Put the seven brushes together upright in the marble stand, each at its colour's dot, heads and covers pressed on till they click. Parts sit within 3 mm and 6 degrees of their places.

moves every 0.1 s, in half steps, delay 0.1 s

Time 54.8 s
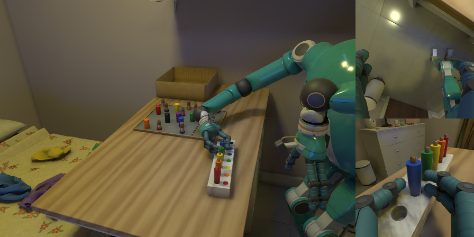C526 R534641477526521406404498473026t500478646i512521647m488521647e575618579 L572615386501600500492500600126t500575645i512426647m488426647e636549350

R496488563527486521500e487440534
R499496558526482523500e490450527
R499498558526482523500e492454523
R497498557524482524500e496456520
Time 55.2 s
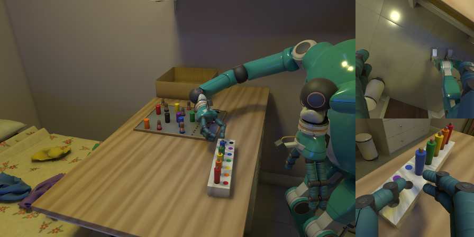C526 R532638491529544415408490463024t500479646i512519647m488520647e572604588 L572615386501600500492500600126t500575645i512426647m488426647e636549350

R500498556524482524500
R500500556526482523500
R500500556526482523500
R500500556525482525500
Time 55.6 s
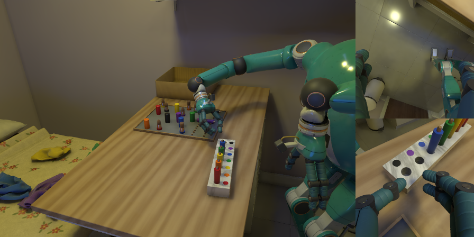C526 R532638504529564429416482449024t500479646i512519647m488520647e572595592 L572615386501600500492500600126t500575645i512426647m488426647e636549350

R500500556525482525500
R500500556525482525500
R501500557526482523500
R500500556525482522500
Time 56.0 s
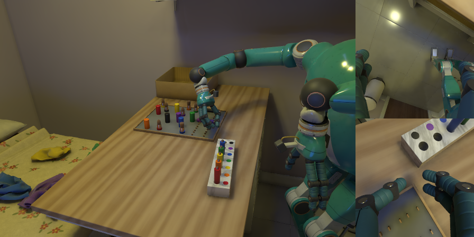C526 R531639517524581447427479435024t500479646i512519647m488520647e573587597 L572615386501600500492500600126t500575645i512426647m488426647e636549350

R500500556525482525500e512464520
R501502557525482525500e516464522
R501500557526482523500
R502502556526484523500
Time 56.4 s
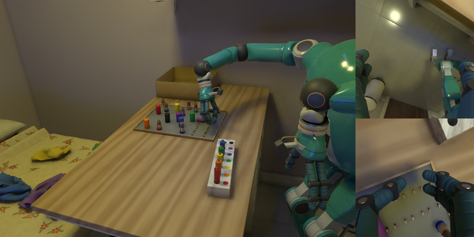C526 R531639529514593466441480422024t500479646i512519647m488520647e576580601 L572615386501600500492500600126t500575645i512426647m488426647e636549350

R501502555525484525500
R500502556524482524500
R501502557525482522500
R501502557526482523500
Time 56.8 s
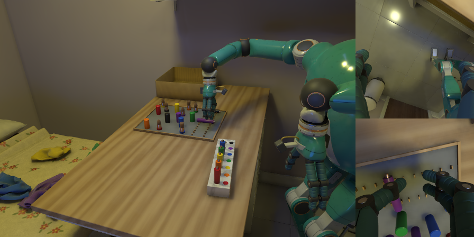C526 R531639542499599485455486412024t500479646i512519647m488520647e581575606 L572615386501600500492500600126t500575645i512426647m488426647e636549350

R502502553525484522500
R501502532515490515500
R501502512
hold
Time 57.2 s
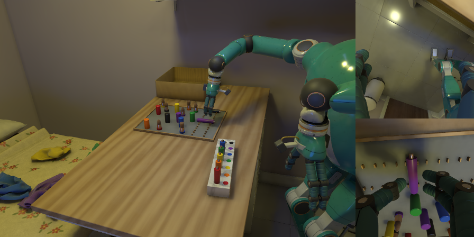C526 R531640553485599500466495406024t500479646i512519647m488520647e586572610 L572615386501600500492500600126t500575645i512426647m488426647e636549350

hold
R490528502
R480554503
R485558503
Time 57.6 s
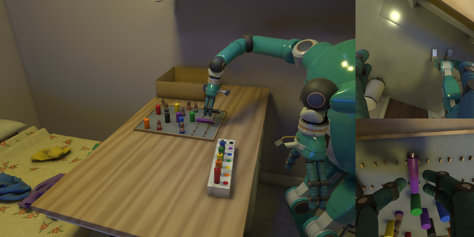C526 R530642553485599500467495406024t500479646i512519647m488520647e586573610 L572615386501600500492500600126t500575645i512426647m488426647e636549350

R492544503
R497524501
R500508500
hold
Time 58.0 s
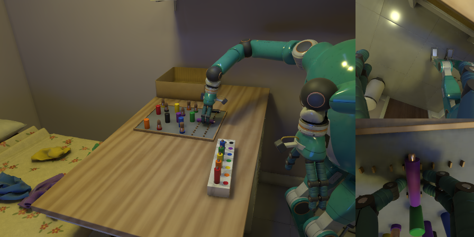C526 R528652554485599500467495406024t500479646i512519647m488520647e584578609 L572615386501600500492500600126t500575645i512426647m488426647e636549350

hold
Rt500506500i500495500m500494500
R500500500
R498500499t500506500i500495500
R498496499498502499500t500504498i500497499m500497499
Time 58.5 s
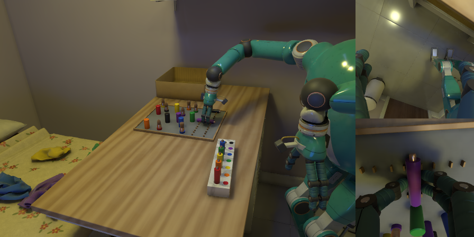C526 R528651554485599500467495406017t500482646i512516647m488516647e584578609 L572615386501600500492500600126t500575645i512426647m488426647e636549350

R498474499489506490500t500509496i500494497m500493497
R500448496480512483500t500512494i500492496m500491496e504474505
R500444487475516478500t500512495i500491497m500491496e498476499
R502454474475516478500t500513495i500491497m500490496
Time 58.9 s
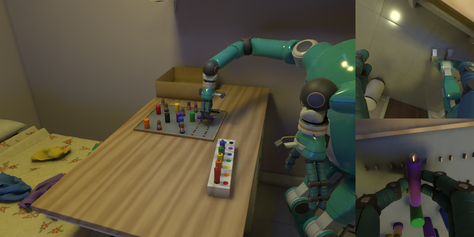C526 R528644553494599491460490409015t500483645i512515646m488515647e584575609 L572615386501600500492500600126t500575645i512426647m488426647e636549350

R503466461475516478500
R504472454475516478500i500490496
R504476450475516478500
R504478450475516478500
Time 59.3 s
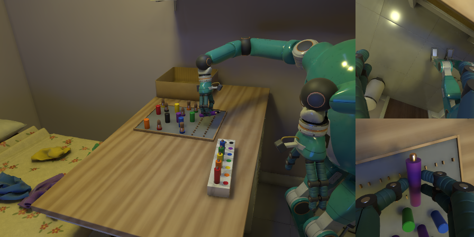C526 R529636543510595471445481419015t500484645i512515646m488515647e581576606 L572615386501600500492500600126t500575645i512426647m488426647e636549350

R506482451475516478500
R506482451474516480500
R506484449474516480500
R505486448475516478500
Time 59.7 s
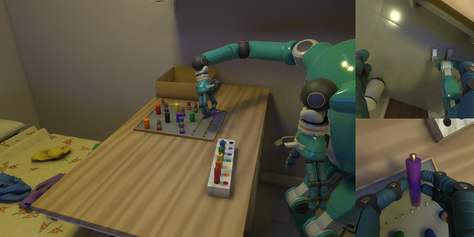C526 R531633533519587454434477429015t500484645i512515646m488515647e579578604 L572615386501600500492500600126t500575645i512426647m488426647e636549350

R505490448475516478500
R506490449475516478500e490520488
R507492447475516478500e492518489
R507494447475516478500
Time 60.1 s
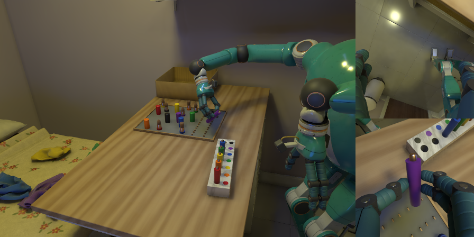C526 R532630521526573437422477442015t500484645i512515646m488515647e577583602 L572615386501600500492500600126t500575645i512426647m488426647e636549350

R506496446474516480500
R506496446476516481500
R507498447477516479500
R507498447475516478500
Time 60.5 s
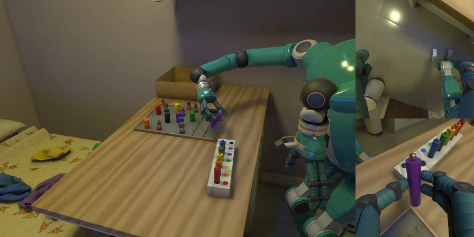C526 R534628509528556422413481455015t500484645i512515646m488515647e576589600 L572615386501600500492500600126t500575645i512426647m488426647e636549350

R508502446475516478500
R507504445475516478500
R507508445475516478500
R508510446474516480500
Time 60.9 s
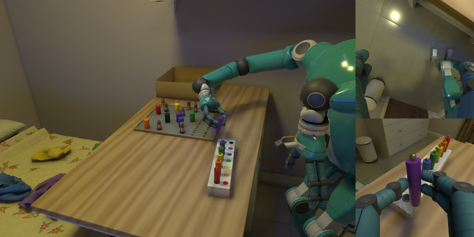C526 R535628496525536410405490469015t500484645i512515646m488515647e577599597 L572615386501600500492500600126t500575645i512426647m488426647e636549350

R508510446474516480500e516566479
R508508450477514479500e519568476
R505504469487510486500e516546483
Re507516495
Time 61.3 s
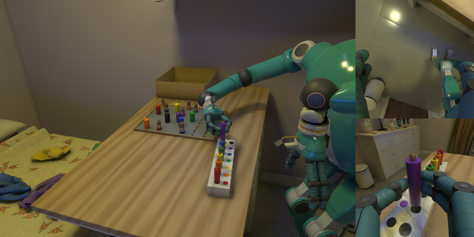C526 R537630485519516403402500480015t500484645i512515646m488515647e580612592 L572615386501600500492500600126t500575645i512426647m488426647e636549350

hold
hold
R502516501499500502500
R502528501498500504500
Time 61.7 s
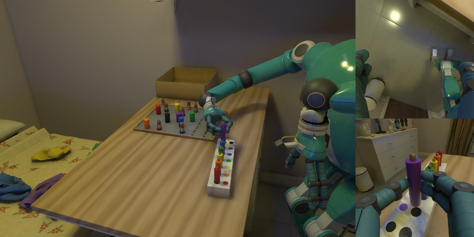C526 R537630485518516403402500481015t500484645i512515646m488515647e581614591 L572615386501600500492500600126t500575645i512426647m488426647e636549350

R502532501
R500528500
R500528500
R500528500
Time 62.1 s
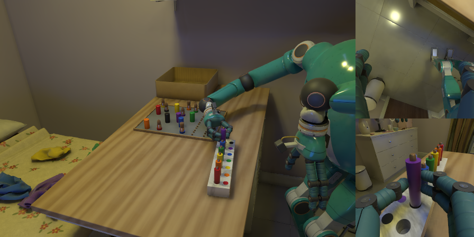C526 R537636485518515403402499481015t500484645i512515646m488515647e582618590 L572615386501600500492500600126t500575645i512426647m488426647e636549350

R500530500e501506494
R500528500
R500516500
hold
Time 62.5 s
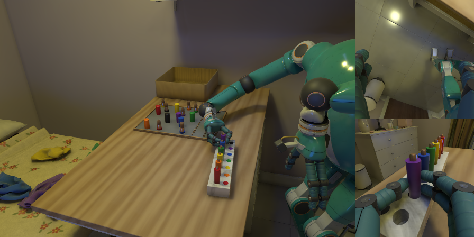C526 R537643485518515403402499481015t500484645i512515646m488515647e583620588 L572615386501600500492500600126t500575645i512426647m488426647e636549350

R500500500
hold
Rt500509497i500493498m500492497
R500502500t500503499i500498499m500497499
Rt500499500i500501500m500501500
Rt500498500i500502500m500502500
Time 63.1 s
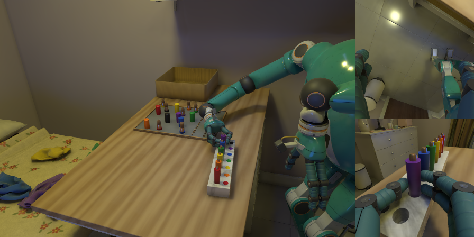C526 R537643485518515403402499481016t500483646i512516646m488516647e583620588 L572615386501600500492500600126t500575645i512426647m488426647e636549350

Rt500497500i500503500m500503500
Rt500497500i500504500m500504500
Ri500503500m500504500
Rt500498500i500502500
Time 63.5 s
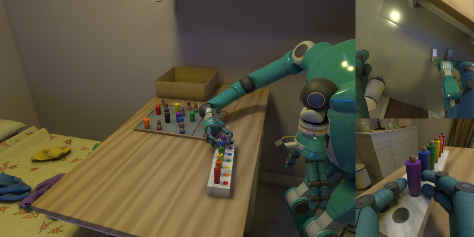C526 R537643485518515403402499481023t500479646i512519646m488519647e583620588 L572615386501600500492500600126t500575645i512426647m488426647e636549350

R499498506502500501500t500501500i500499500m500500499
R494480529513498505500t500501500i500499500m500499500
R491464552525498509500
R495470565527492512500
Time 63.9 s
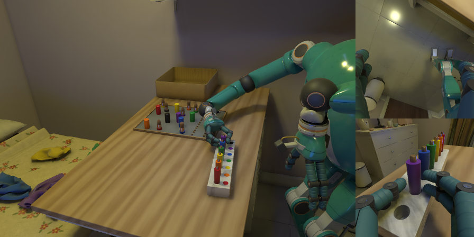C526 R536640489518522404402498481023t500479646i512520646m488520646e582614593 L572615386501600500492500600126t500575645i512426647m488426647e636549350

R501488571527486517500
R502494569526484520500
R503498567525482522500e500448530
R505498568523482521500e500450525
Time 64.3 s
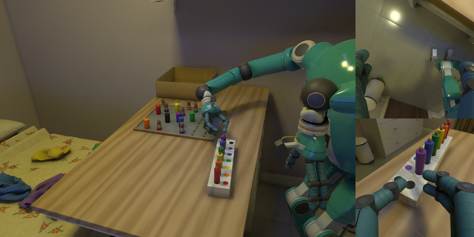C526 R536638504522543413405490470023t500480646i512519646m488520647e582602601 L572615386501600500492500600126t500575645i512426647m488426647e636549350

R505498568525482522500
R506498566525482522500
R506500566526482520500
R504500565524482519500
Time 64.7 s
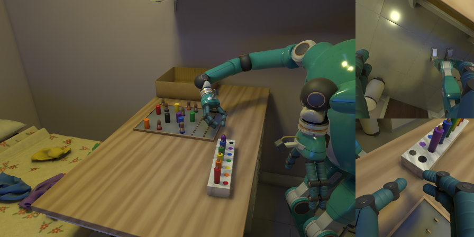C526 R538638519525562426413481455023t500480646i512519646m488520647e584592606 L572615386501600500492500600126t500575645i512426647m488426647e636549350

R504500565523482521500
R506500566525482522500
R506500566525482522500
R506500566526482520500e518462518
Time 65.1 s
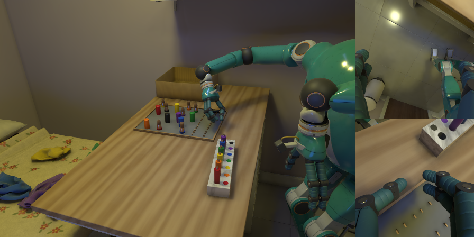C526 R538639534522578442423477440023t500480646i512519646m488520647e588585610 L572615386501600500492500600126t500575645i512426647m488426647e636549350

R506500566526482520500e521458520
R506500566525482522500
R508502567525482522500
R508500567525482522500
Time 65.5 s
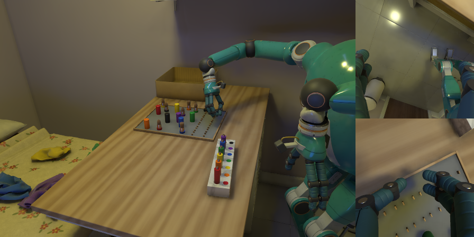C526 R539639548516589458434478428023t500480646i512519646m488520647e591578614 L572615386501600500492500600126t500575645i512426647m488426647e636550350

R506502566526482520500
R507502565524484519500
R508502567523484521500
R508500567525482522500
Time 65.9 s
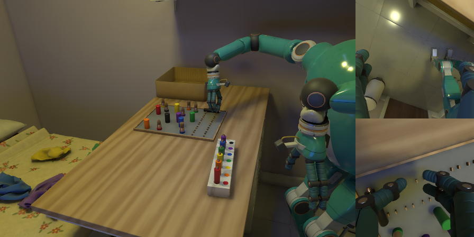C526 R541640563505597477448483417023t500480646i512519646m488520647e598571618 L572615386501600500492500600126t500575645i512426647m488426647e636550350

R508502567526482520500
R508502567526482520500
R506502562524484519500
R505502539514490512500
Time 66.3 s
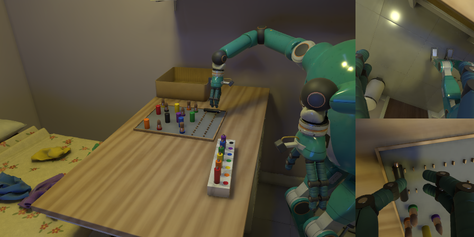C526 R542640578491599495462492408023t500480646i512519646m488520647e607563621 L572615386501600500492500600126t500575645i512426647m488426647e636550350

R502502513504496505500
hold
hold
R489528503
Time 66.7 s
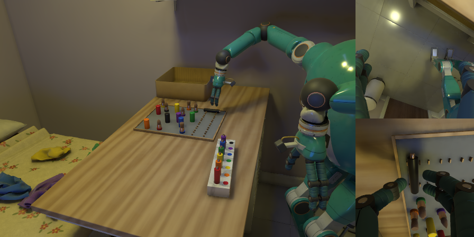C526 R542640583485599500467495406023t500480646i512519646m488520647e610560621 L572615386501600500492500600126t500575645i512426647m488426647e636550350

R479554505
R483560502
R492546503
R499524502
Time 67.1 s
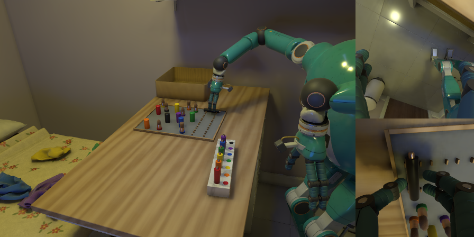C526 R539649583486599500467495406023t500480646i512519646m488520647e607566621 L572615386501600500492500600126t500575645i512426647m488426647e636550350

R500506500
Rt500499500
hold
Rt500504500i500496500m500496500
Rm500495500
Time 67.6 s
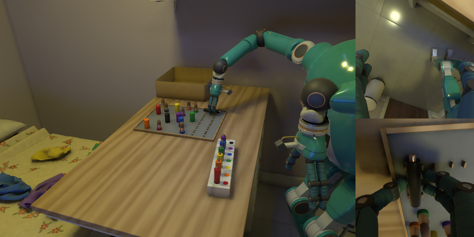C526 R539652584485599500467495406023t500480645i512519646m488520647e606568621 L572615386501600500492500600126t500575645i512426647m488426647e636550350

R498500499i500495500m500495500
Rt500501499i500499499m500498499
R498496499498502499500t500507497i500495498m500495498
R498474499489508492500t500512495i500492497m500492496
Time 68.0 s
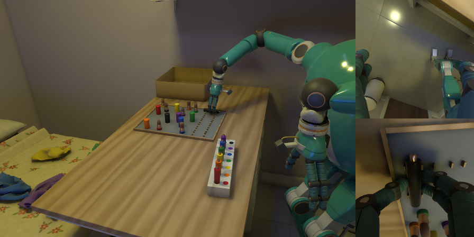C526 R539652583485599500467495406017t500482645i512516647m488516647e606568621 L572615386501600500492500600126t500575645i512426647m488426647e636550350

R500448496479514484500t500513495i500491497m500490496
R500448479474516480500t500508497i500494498m500494498
R499462463473516479500
R497478446474516480500e475512491
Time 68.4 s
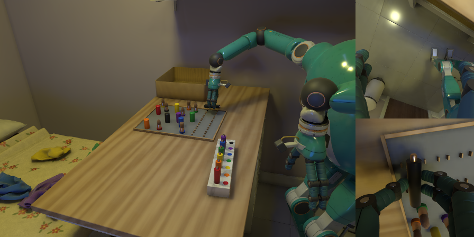C526 R539644582495599489457488410015t500484645i512516646m488515646e606566621 L572615386501600500492500600126t500575645i512426647m488426647e636550350

R499488438475516478500
R499490434475516478500
R500492432474518480500
R499490434474518480500
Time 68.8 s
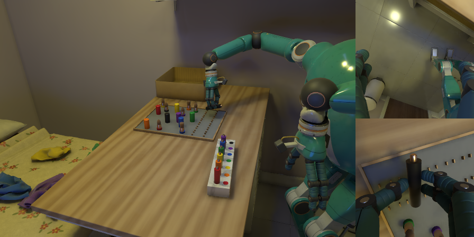C526 R539640568508595470444479420015t500484645i512516646m488516646e600571618 L572615386501600500492500600126t500575645i512426647m488426647e636549350

R499492434474516480500
R500492432474516480500
R499492434474518480500
R499494434474518480500
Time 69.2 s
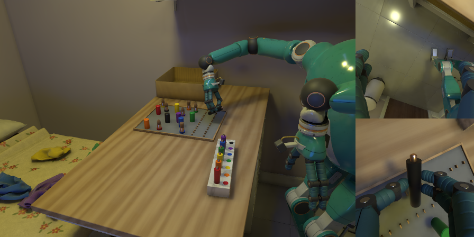C526 R539638553517585451431475432015t500484645i512516646m488516646e594577616 L572615386501600500492500600126t500575645i512426647m488426647e636549350

R499494434473518479500
R500492435474518480500
R500492435474516480500e486524488
R501494433474516480500
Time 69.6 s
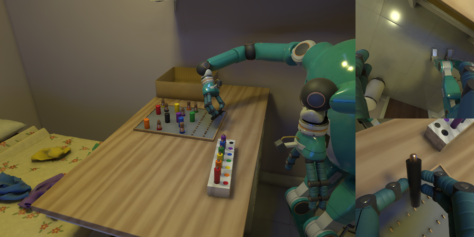C526 R539635536522569431417476449015t500484645i512516646m488516646e590585612 L572615386501600500492500600126t500575645i512426647m488426647e636549350

R500494432474518480500
R499492434474518480500
R499492434474518480500
R501494433474518480500
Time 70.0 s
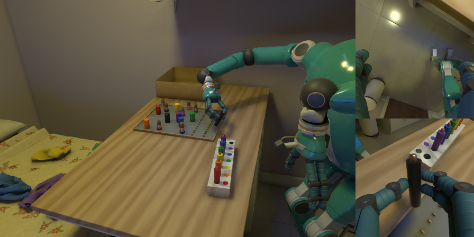C526 R539634523522553418409480463015t500484645i512516646m488516646e588591610 L572615386501600500492500600126t500575645i512426647m488426647e636549350

R501496433474518480500
R501494433474516480500
R502494431474516480500e507570474
R501494433475518478500e515580472
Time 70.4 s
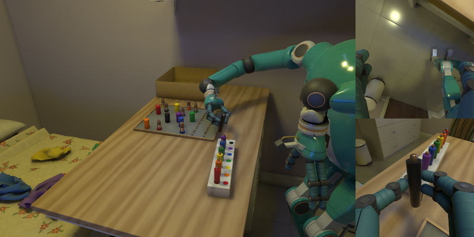C526 R539631506517530406403491479015t500484645i512516646m488516646e588605605 L572615386501600500492500600126t500575645i512426647m488426647e636549350

R501494437476518481500e516572470
R503496461484510487500
hold
hold
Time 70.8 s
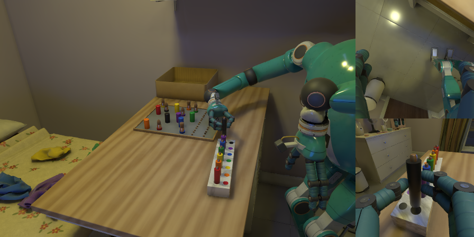C526 R540630495511516402401500489015t500484645i512516646m488516646e590614601 L572615386501600500492500600126t500575645i512426647m488426647e636549350

hold
R500514500498500504500
R501528498497500505500
R501530498498500504500
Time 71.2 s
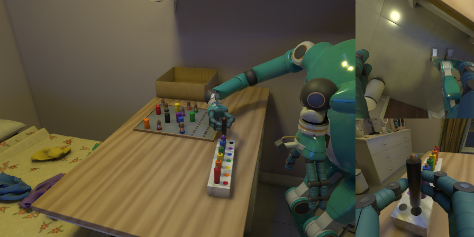C526 R540631496510515402401500490015t500484645i512516646m488516646e591615600 L572615386501600500492500600126t500575645i512426647m488426647e636549350

R500526500
R500528500
R500528500
R500528500
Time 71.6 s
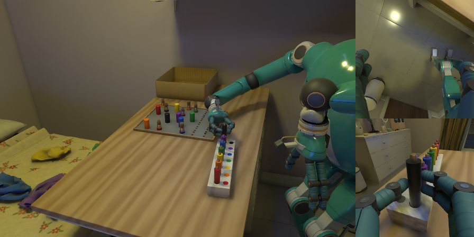C526 R540637495510514401401498490015t500484645i512516646m488516646e592619598 L572615386501600500492500600126t500575645i512426647m488426647e636549350

R500528500
R502518501
hold
R500500500
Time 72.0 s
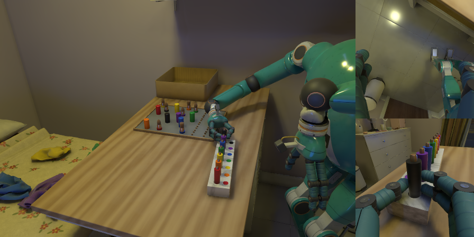C526 R540643495510514402401498490015t500484645i512516646m488516646e593622597 L572615386501600500492500600126t500575645i512426647m488426647e636549350

hold
Rt500506498i500495498m500495498
R500502500t500502500i500498500m500498500
Rt500499500i500501500m500501500
Rt500498500i500502500m500502500
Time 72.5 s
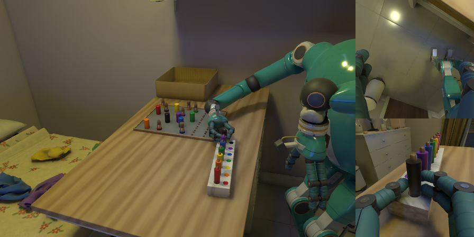C526 R540643495510514402401498490017t500483645i512516646m488516647e593622597 L572615386501600500492500600126t500575645i512426647m488426647e636549350

Rt500497500i500503500m500503500
hold
Ri500502500m500503500
R498498504502500501500t500498500i500503500m500503500
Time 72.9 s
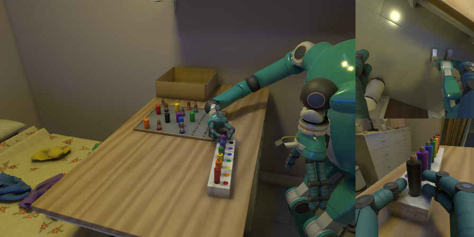C526 R540643495510514402401498490022t500480645i512519646m488519647e593622597 L572615386501600500492500600126t500575645i512426647m488426647e636549350

R495480527512500502500t500498500
R488464548524498506500t500498500m500502500
R475468548528494510500
R463484537529490513500t500499500e460436508
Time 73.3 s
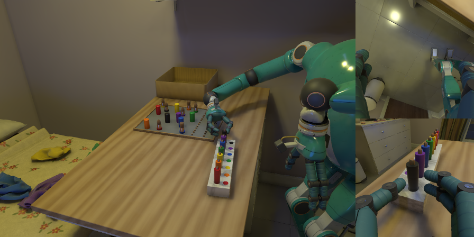C526 R538638502510526404401496488027t500478645i512522646m488522647e592615601 L572615386501600500492500600126t500575645i512426647m488426647e636549350

R455492530530488516500
R452494527532488517500
R452496527532486517500
R452496527529486518500
